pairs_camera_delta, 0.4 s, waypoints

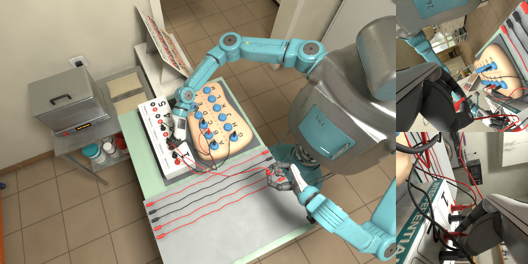R -113 58 1013, -50 65 57, 24 73 -64, 0, tips 11 36 123, 16 55 126, 7 45 63. L 231 137 807, -85 -5 52, -32 84 -44, 2, tips 18 -34 107, 19 -56 108, 7 -45 63. Base. Camera 1896, -3 -45 -89

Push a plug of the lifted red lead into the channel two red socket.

R: position x=-1 y=+1 z=+3 rotation rx=+0.4 ry=+0.2 rz=-0.2 grip=+16 thumb thumb_x=+6 thumb_y=-11 thumb_z=+1 index index_x=-1 index_y=+15 index_z=-1 middle middle_x=+0 middle_y=-1 middle_z=+9 | L: position x=-1 y=+0 z=+0 grip=-1 thumb thumb_x=+1 thumb_y=-12 thumb_z=-6 index index_x=+3 index_y=+13 index_z=-9 middle middle_x=+0 middle_y=+0 middle_z=+0 | base forward=+0 left=+0 turn_left=+0.0
